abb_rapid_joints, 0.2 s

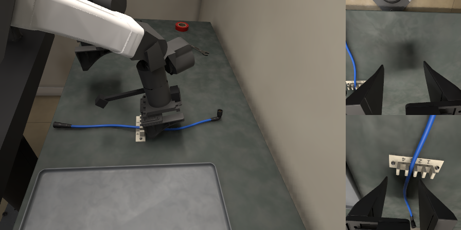R joints 21 46 73 49 99 26, 496 -138 26, 24 -7 -97, 10 99 -4, 59. L joints 39 27 84 68 93 40, 331 60 117, 5 3 -100, -3 100 3, 75. Camera 441 -529 494, 19 66 -72, 98 -19 9
T_ROB_R: MoveAbsJ [21.2,46.2,73.2,48.6,98.6,25.8], vmax, fine, tool0;
T_ROB_R: g_MoveTo 58.6;
T_ROB_L: MoveAbsJ [38.5,27.1,83.9,68.0,93.2,40.1], vmax, fine, tool0;
T_ROB_L: g_MoveTo 75.0;

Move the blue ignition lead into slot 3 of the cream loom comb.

T_ROB_R: MoveAbsJ [21.8,42.8,70.1,54.8,98.6,26.5], vmax, fine, tool0;
T_ROB_R: g_MoveTo 75.0;
